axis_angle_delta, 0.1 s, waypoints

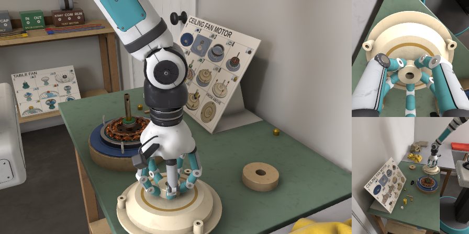R 413 -144 78, 0 0 -100, 27 96 0, 34, tips 0 -25 145, 24 -7 146, 14 20 145, -15 21 146, -26 -8 146. Base. Camera 197 -640 511, 38 80 -46, 90 -43 -1

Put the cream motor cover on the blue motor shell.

position: 0.1 0.0 0.2; rotation: -0.09 -0.31 -0.95 0.5; gripper: 1.9; thumb: 0.0 1.4 -0.7; index: -2.3 0.7 -1.3; middle: -1.1 -1.6 -1.0; ring: 1.3 -1.9 -1.2; little: 2.2 0.7 -1.2
base: 0.0 0.0 0.0
